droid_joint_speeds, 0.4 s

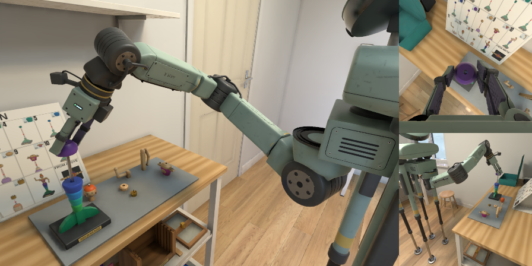R joints 22 110 -66 100 -94 88 52, 723 306 263, 50 29 -82, 50 -87 0, 48. Torso joints 602. Base. Camera 214 548 498, 48 -79 -39, -84 -54 5

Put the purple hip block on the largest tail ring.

[0.04, -0.10, -0.11, 0.16, -0.10, -0.10, 0.09, 0.68, 0.000, 0.000, 0.000, 0.000]
